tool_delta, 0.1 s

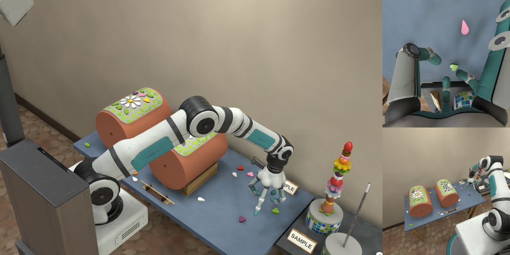R 344 1226 1171, -6 100 0, 98 6 -18, 42, tips 0 -29 132, 113 -36 129, 17 24 133, -17 24 132, -113 -36 129. Base. Camera 1298, 3 61 79, 100 -4 0

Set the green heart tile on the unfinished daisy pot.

R484537524495500481500t500500500i499500501m500500500r500500500l501499501 B500500500
